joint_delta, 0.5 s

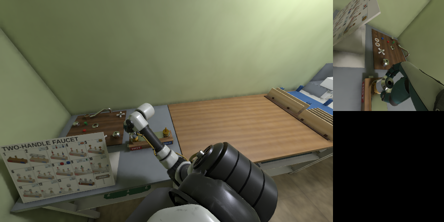R joints 15 10 117 20 -94 -9, 477 -237 138, 0 0 -100, 95 30 0, 44, tips 15 18 124, 23 77 125, 6 76 125, -10 43 56, -22 42 51. Torso joints 440. Base. Head -48 42. Camera 48 -66 689, 50 -55 -67, -74 -67 0

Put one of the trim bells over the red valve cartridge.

R484498488496527492485t501512498i499494499m500496499r500500500l500500500 B500500500 E501500
